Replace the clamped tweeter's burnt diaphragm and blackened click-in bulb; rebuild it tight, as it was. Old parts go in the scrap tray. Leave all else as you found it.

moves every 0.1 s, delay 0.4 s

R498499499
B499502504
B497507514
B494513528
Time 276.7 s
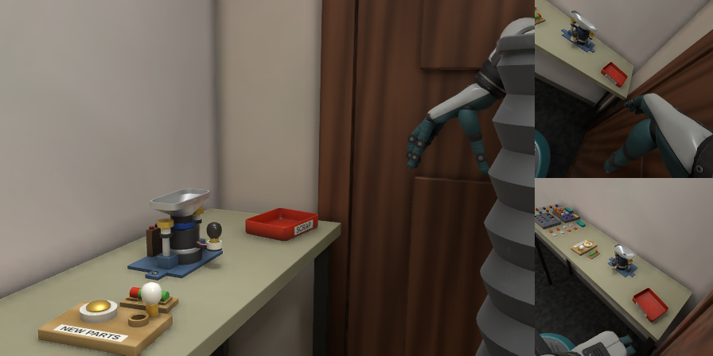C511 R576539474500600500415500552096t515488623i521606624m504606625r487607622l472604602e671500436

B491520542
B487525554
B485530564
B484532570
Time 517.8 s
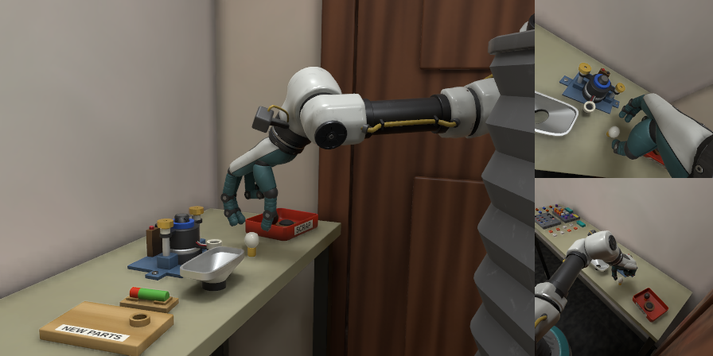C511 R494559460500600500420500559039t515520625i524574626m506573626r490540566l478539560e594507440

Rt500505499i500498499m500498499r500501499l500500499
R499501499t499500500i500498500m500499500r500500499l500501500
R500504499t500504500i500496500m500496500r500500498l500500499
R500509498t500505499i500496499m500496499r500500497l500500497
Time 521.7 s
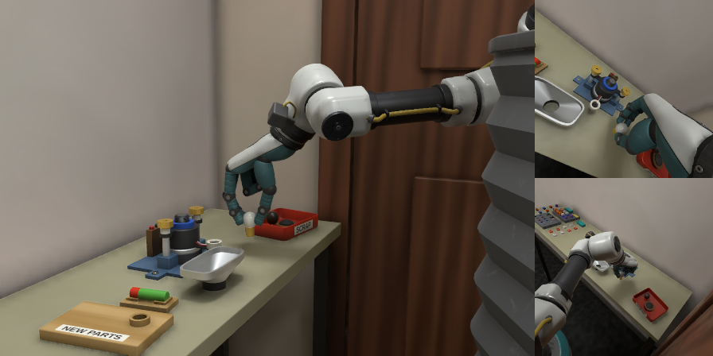C511 R492556458500600500406500534015t515532624i524561626m506563625r490541557l478541551e596499451

R482498482500470500500
R484503483499472500500
R489507488499481500500
R494509493500491500500
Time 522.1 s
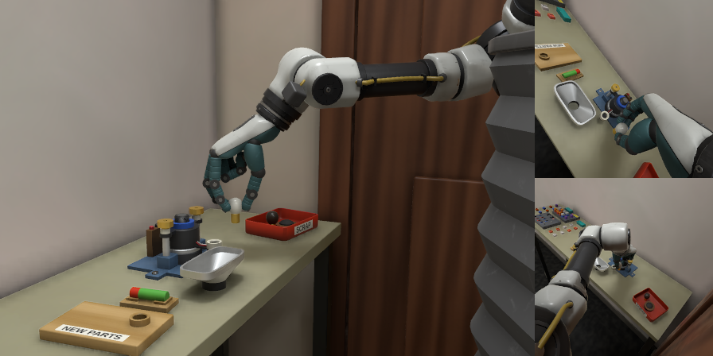C511 R486550452500600500400500492015t515532624i524561625m505563625r490543556l478542551e589496455

hold
R500501499
hold
hold
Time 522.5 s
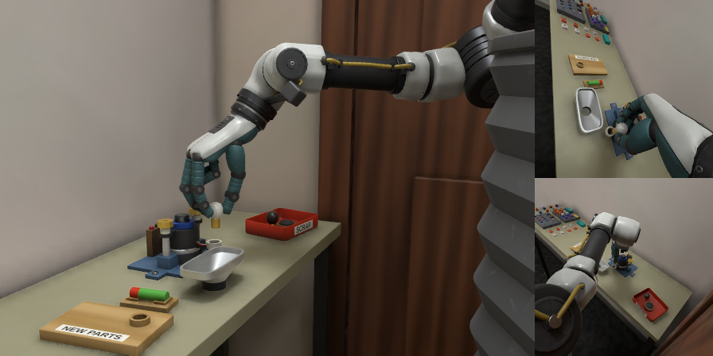C511 R480552446500600499408500460015t515532624i524561625m505563625r490543556l478542551e581500451

hold
R501499499
R501500499
R501501499
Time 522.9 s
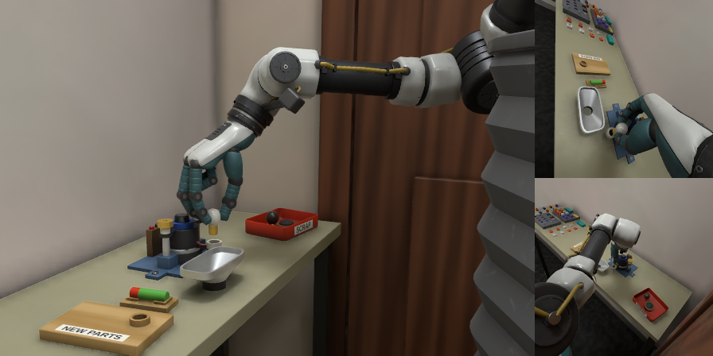C511 R480554446500600500409500459015t515532624i524561625m505563625r490543556l478542551e581501450

R500502499
R500503499
R500503499
R500503499
R500504499
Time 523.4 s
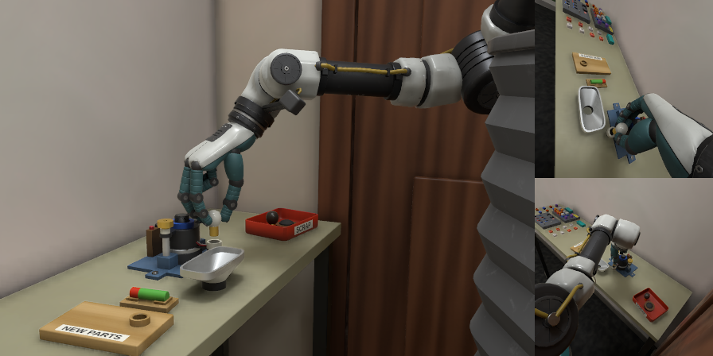C511 R480555446500600500409500460015t515532624i524561625m505563625r490543556l478542551e581501450

R500504499
R500504499
R500503499
R500503499
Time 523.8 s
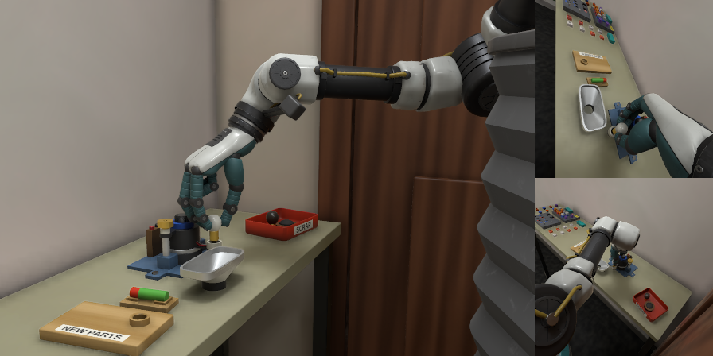C511 R480557446500600500409500459015t515532624i524561625m505563625r490543556l478542551e581502449

R500502499
hold
hold
Rt501509498i499495499m500496499
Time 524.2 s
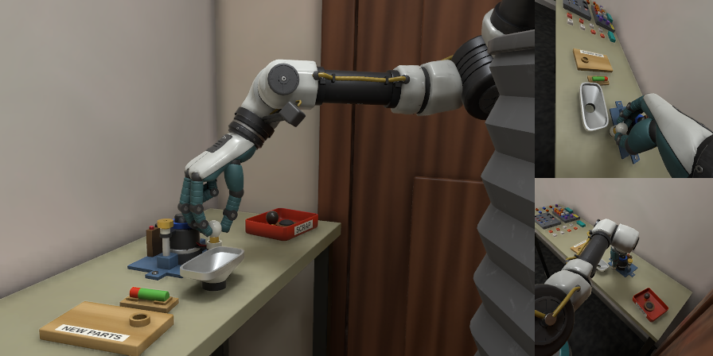C511 R480558446500600500409500459015t515532624i524561625m505562625r490543556l478542551e580503447

R500499499t500499500i500499500m500499500
Rt500498500i500502500m500502500
Rt500496500i500504500m500504500
Ri500504500m500504500
R500498499
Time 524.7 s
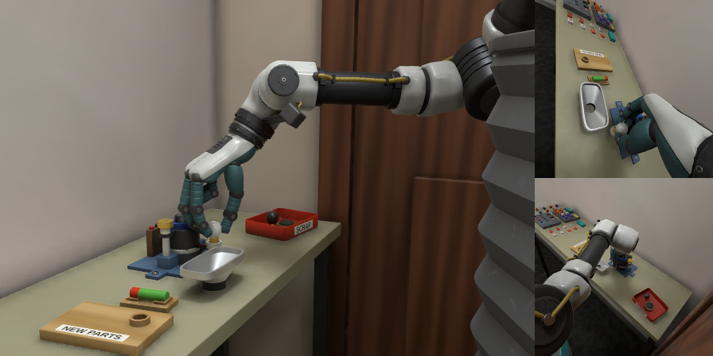C511 R480558446500600500409500459016t515531624i524561625m505563625r490543556l478542551e580503447

R500495499i500502500r500500503l500499503
R500491499i500502500r500499504
R501488500m501500500r500498507l501498506
R501486500l500499504
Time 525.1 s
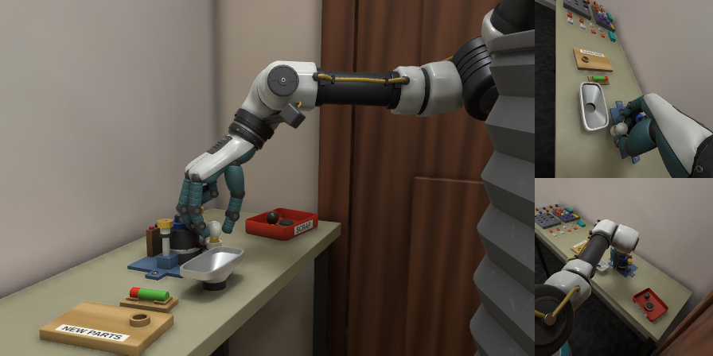C511 R480559446500600500409500460024t514527624i524565625m506567625r490543556l478542551e580503447

R500490500m501501500r500500504l500500503
R500495499t501499500r500500502l500500502
Rr500500502
hold
